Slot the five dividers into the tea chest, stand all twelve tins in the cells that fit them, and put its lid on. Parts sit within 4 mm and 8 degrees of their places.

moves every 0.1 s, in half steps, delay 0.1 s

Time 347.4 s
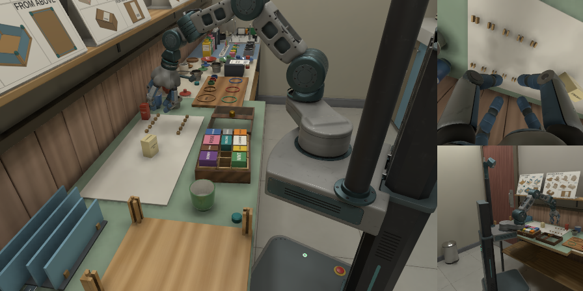C532 R436618518466594504455488412046t500467658i533500657m500533657r467500657e519528490

R433506576517464505500
R433508574517466505500
R437508573515468505500
R447506560513472504500
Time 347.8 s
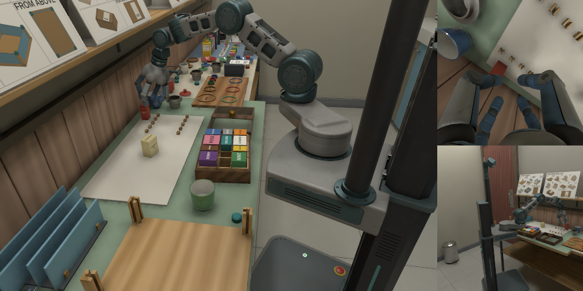C532 R424619532463593505477496403046t500467658i533500657m500533657r467500657e511537496

R458504546512478504500
R475500526508488503500
R490500511
hold
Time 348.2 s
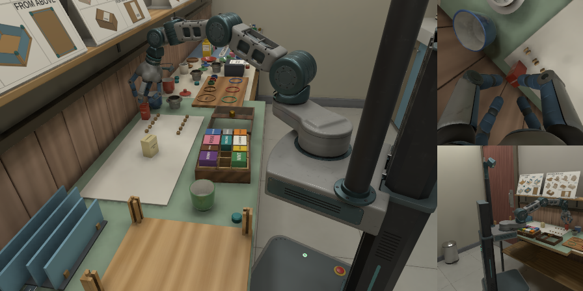C532 R416620541461592506490503401046t500467658i533500657m500533657r467500657e503548501

R498500498
R498502498500500500500
R498510498499500496500
R498520500497502491500
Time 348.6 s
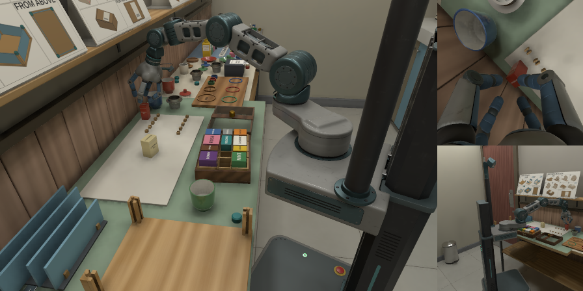C532 R416620541461592506490503401046t500467658i533500657m500533657r467500657e503548501

R496528499498502488500
R496532497498500486500
R496530499498500488500
R498526502498500489500t500504500i496500500m500497500r503500500
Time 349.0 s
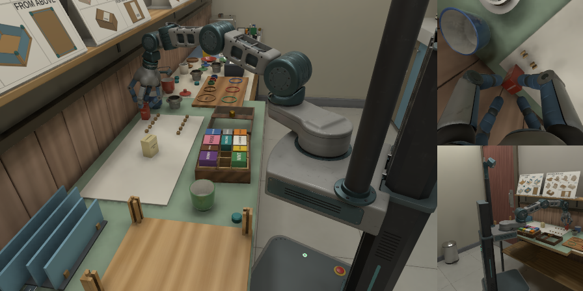C532 R416627541471595504490501401046t500467658i533500657m500533657r467500657e496556501

R500520502499500492500t500513500i488500500m500488500r512500500
R500516500501500494500i488500500m500488500
Rt500502499i498500499m500497499r503500499
R500504500t500504497i495500497m500494496r504500497
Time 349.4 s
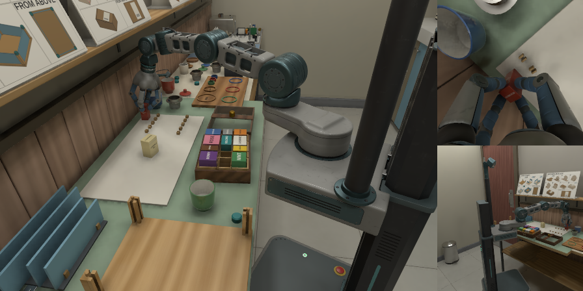C532 R416630541475597504490502401031t500476658i524500658m500526658r476500658e492560500

Rt500507496i490500495m500488494r509500495
Rt500509496i488500495m500486494r512500495
R500498498
R505486495500504502500i491500497m500489496r508500497
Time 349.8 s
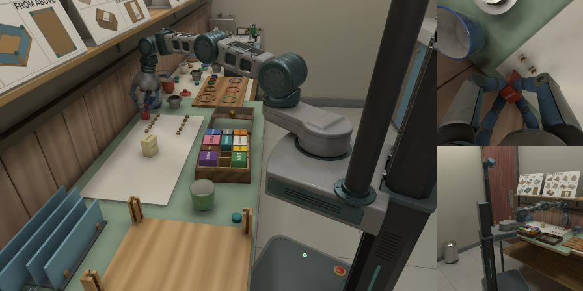C532 R416631541475597504490502401029t500476657i523500656m500525657r478500656e492561500

R514470488499508506500t500505498i493500498m500491497r505500498
R533460471499514506500e552424492
R551458452498522502500t500506497i492500496m500489495r507500497
R561464435497530493500t500507497i490500495m500488494r508500496
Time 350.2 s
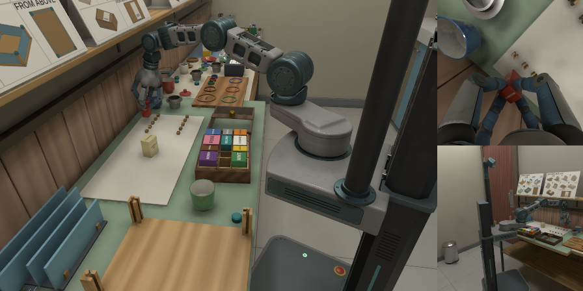C532 R422624535472596506479501402030t500476657i523500657m500525657r478500656e502546498

R563472427494534487500t500508497i489500495m500486494r510500496
R565480424494536487500
R569484426495536491500m500487495
R573484425497536493500
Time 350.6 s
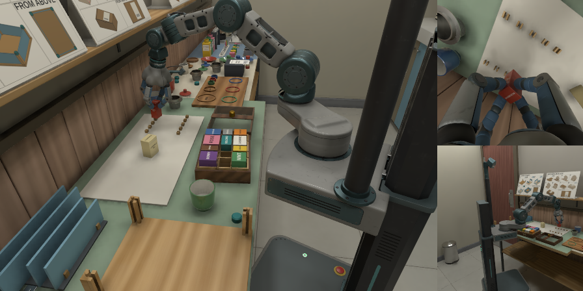C532 R434619521480598509458500409029t500476657i523500657m500525657r478500656e509534490

R571484425497538495500
R569484424499538496500
R571484425499536496500
R571484425499536496500e555466462
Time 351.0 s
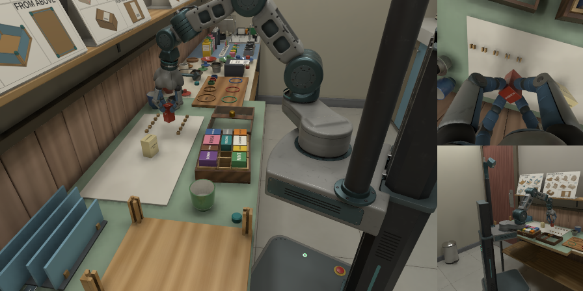C532 R452615503485598514432500427029t500477657i523500657m500525657r478500656e524520478

R569484424499538496500e550476466
R569484424499538496500
R569484424501536496500
R569484424500536498500
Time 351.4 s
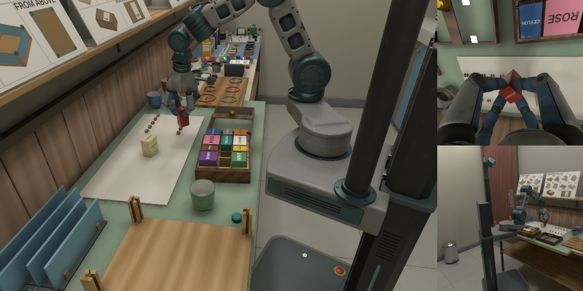C532 R466612489490598516416501445029t500477657i523500657m500525657r478500656e533515473

R569484424500538498500
R569484424502538498500
R570484422502536498500
R570486422502536498500
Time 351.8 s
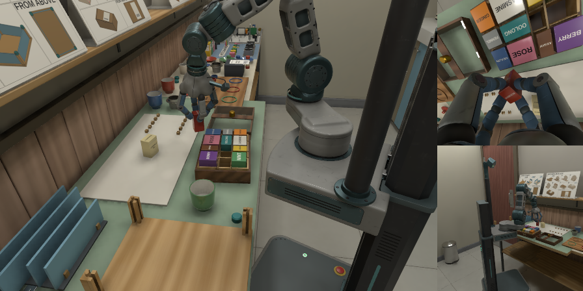C532 R483608471496598521404501473029t500477657i523500657m500525657r478500656e547509466

R569488424502538498500
R567492426504536499500
R562500429504534499500
R548512445502526498500
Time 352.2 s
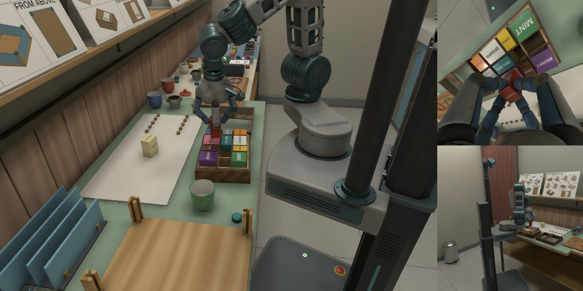C532 R498607456500597525400501499029t500477657i523500657m500525657r478500656e553507464

R533522463500518498500
R515518480
R505508493
Rt500506498i491500497m499488495r508500497
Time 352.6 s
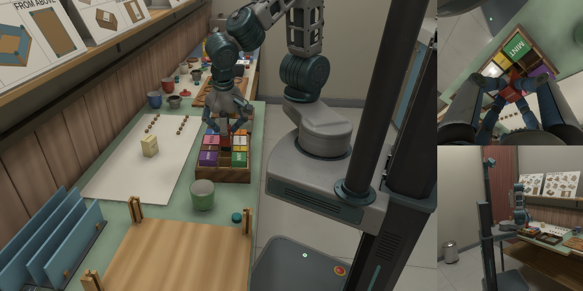C532 R502610451503597525400501507029t500477657i523500657m500525657r478500656e552508463

Rt500505498i494500497m499490496r506500497
Rm499491496
R500504500498500502500m499491496
R502508500495500503500m499490496
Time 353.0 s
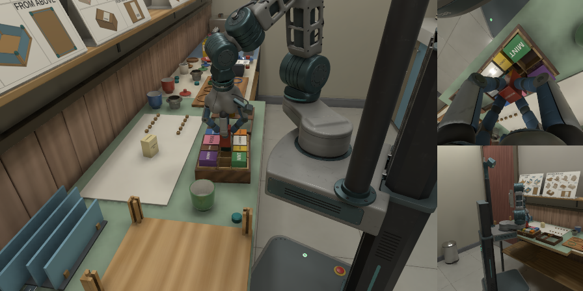C532 R502610451503597525400501507030t500476657i523500657m500525657r478500656e552508463

R502512500495500503500
R500516500
R498520500
R500524500
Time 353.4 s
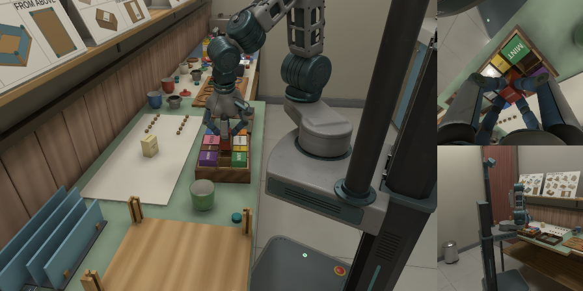C532 R502614451501597522400500507030t500476657i524500656m500525657r478500656e552508463

R500528500
R500530500
R500528500e490508486
R500524500t500506498i491499497m499488495r508499497e494508489
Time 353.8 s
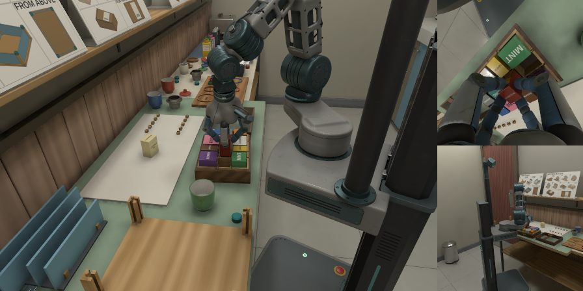C532 R502620451502597522400500507030t500476657i524500656m500525657r478500656e549509461

R502518500t500507497i490499496m499487494r509499496
R500512500i491499497m499488495r508499497
R500506500t500505498i494499497m499490496r506499498
R500502500m499490496
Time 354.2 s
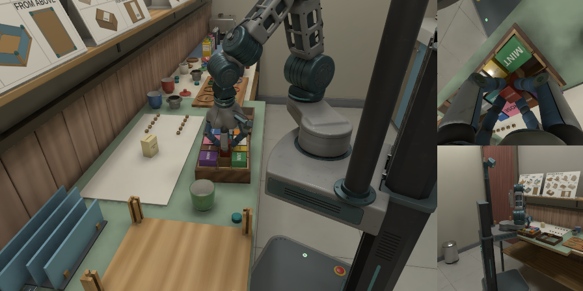C532 R502623451501597522400500507029t500476657i523500657m500525657r478500656e548510459

Ri494499497m499490496
Rm499490496r506499497
hold
R500502500t500503499i497500499m500495498r503500499
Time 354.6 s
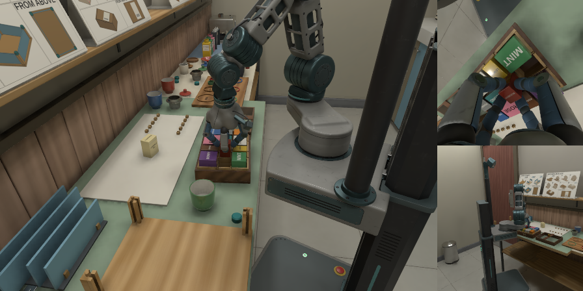C532 R502624451501597522400500507030t500476657i524500656m500525657r478500656e547510459

R500504500t500499500i499500500m500501500r500500501
R500504500t500498500i502500500m500502500r498500500
Rt500496500i504500500m500504500r496500500
Rt500496500i505500500m500504500r495500500
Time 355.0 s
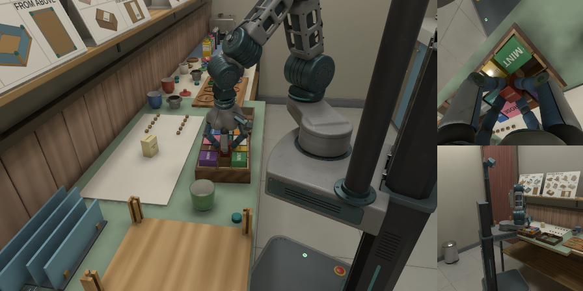C532 R502624451501597522400500507034t500474657i526500657m500528657r475500656e547510459

Rm500503500r496500500
Rt500498500m500501500
hold
hold
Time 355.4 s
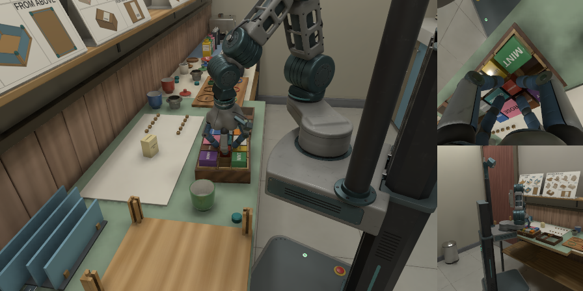C532 R502624451501597522400500507040t500471657i529500657m500530657r472500656e547510459

R491488505t500490500i509500500m500509500r490500500
R474470508498504502500i510500500r489500501
R447468516495508503500m500508500
R417478525493510503500
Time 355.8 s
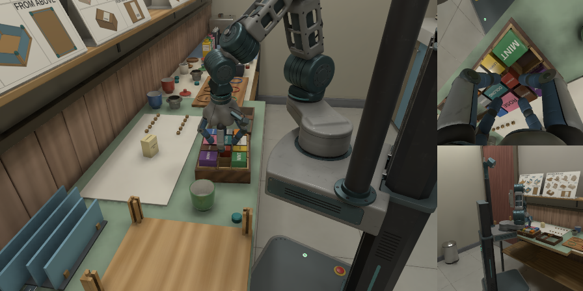C532 R498620452501598521400499509056t500462657i537500657m500537657r464500657e548510460

R398492530491512503500t500499500i502500500r498500500
R394502531489514502500m500501500
R394508531489516504500r499500500
R394510531491514505500
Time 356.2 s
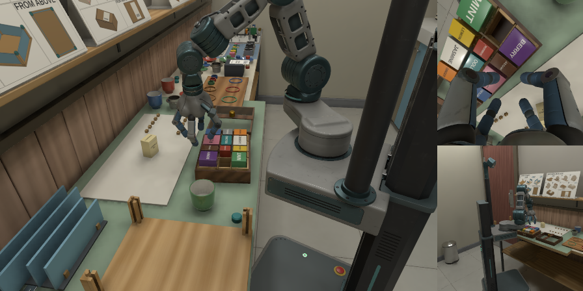C532 R474619459502599513402499520060t500460657i540500657m500540657r461500657e532514462

R394510531491514505500
R394510531489514504500
R394510531489514504500e424548520
R395510531491514503500
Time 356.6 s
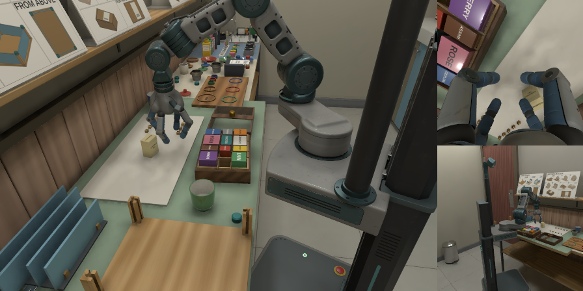C532 R454621465501600506404499529060t500460657i540500657m500540657r460500657e519520464

R410508528491514503500
R426508520493510503500
R453504513495506503500
R481502505
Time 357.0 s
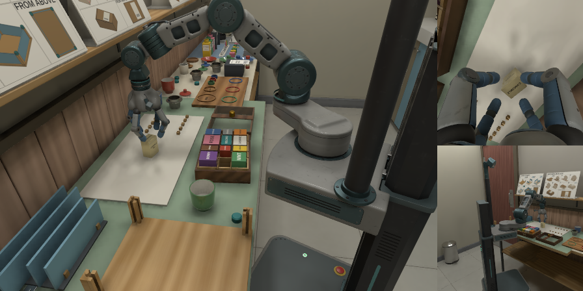C532 R435623470501600500407501538060t500460657i540500657m500540657r460500657e502531468

hold
hold
R500514500
R500528500500498500500
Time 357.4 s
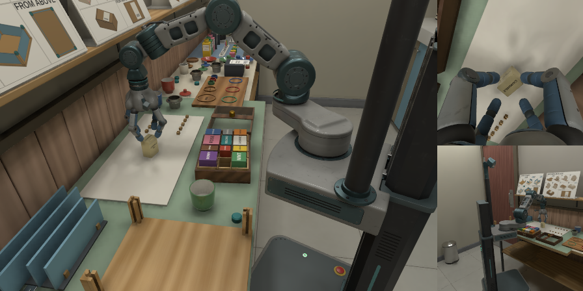C532 R435624470500600500407500538060t500460657i540500657m500540657r460500657e502531468

R500530500
R500526500t500505500i495500500m500495500r505500500
R500520500t500511500i489500500m500489500r512500500
R500514500t500511500i489500500m500489500
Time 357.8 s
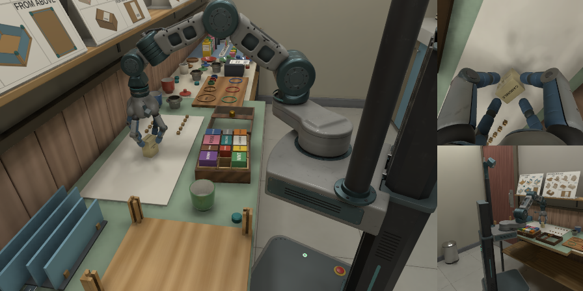C532 R435629470500600500407500537056t500463657i538500657m500538657r463500657e500533468

R500508500t500511500i489500500m500488500r512500500
Rt500502500i499500500m500498500r502500499
Rt500500499i494500497m500498498r507500497
Rt500502498i489500495m500494497r512500495
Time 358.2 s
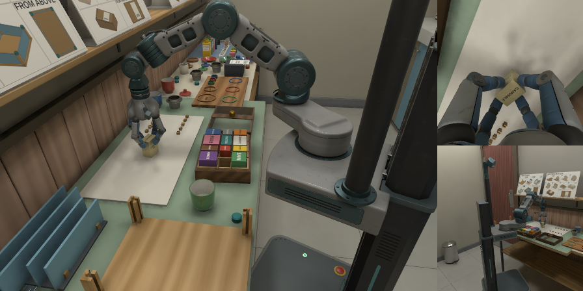C532 R435630470500600500407500537035t500473657i533500658m500527657r468500658e500534468

R502498498t500505497i485500494m500490495r515500494
R507482495
R517466493500498502500m500494497r515500494
R537456484500494500500
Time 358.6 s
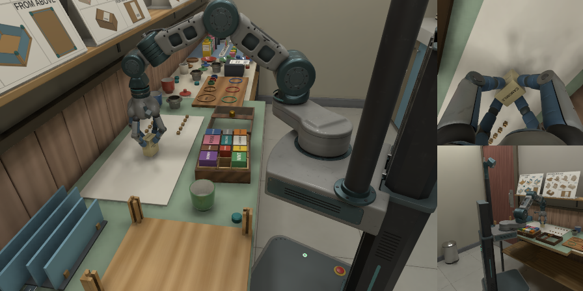C532 R436628470500600500407500537031t500474656i532500657m500524655r469500657e501533468

R557454475500492500500
R573456465500490500500
R583462463500490498500
R587466462500490498500
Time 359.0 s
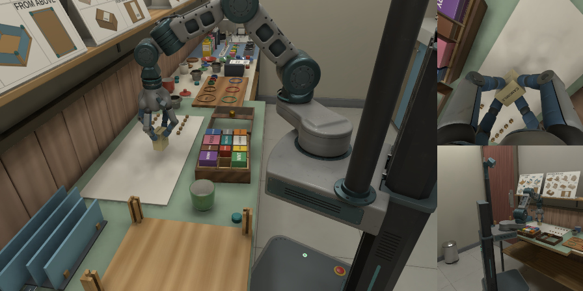C532 R449619464499600500405499531031t500474655i532500657m500524655r469500657e512524467

R588470460500488498500e580466493
R588470460498488498500
R588470460498488498500
R588472460500488498500m500495498
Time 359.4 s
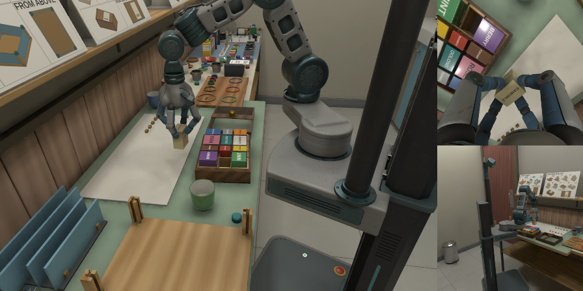C532 R468612456499600500403499523031t500474655i532500657m500524655r469500657e530515465

R588472460500488498500
R588474458498490498500
R588478460498490498500
R585488461500488498500
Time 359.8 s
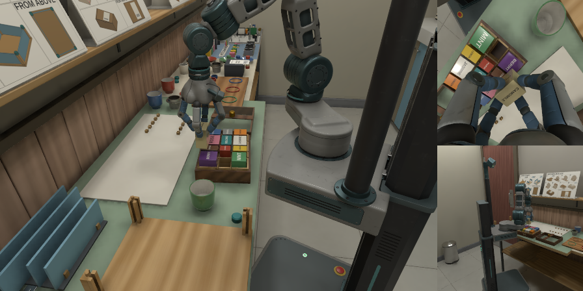C532 R487607447499600501401499515031t500474655i532500657m500524655r469500657e547509465

R577502466500490498500
R553520474498494498500
R529530486498496498500
R511522494
